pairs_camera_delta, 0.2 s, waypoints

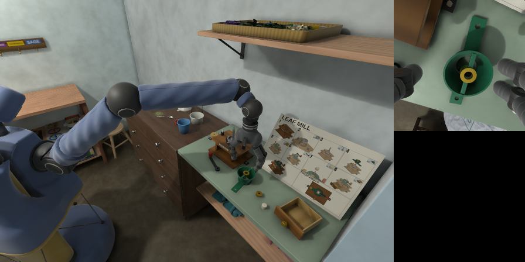R 223 135 863, 5 83 55, 83 28 -49, 90, tips 0 -57 177, 15 56 178, -15 55 178. Base. Camera 699, -2 -83 -56

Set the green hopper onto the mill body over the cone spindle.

position x=+2 y=+32 z=-7 rotation rx=-0.2 ry=+7.7 rz=+6.0 grip=+1 thumb thumb_x=+0 thumb_y=+0 thumb_z=+0 index index_x=+0 index_y=+0 index_z=+0 middle middle_x=+0 middle_y=+0 middle_z=+0 | base forward=+0 left=+0 turn_left=+0.0
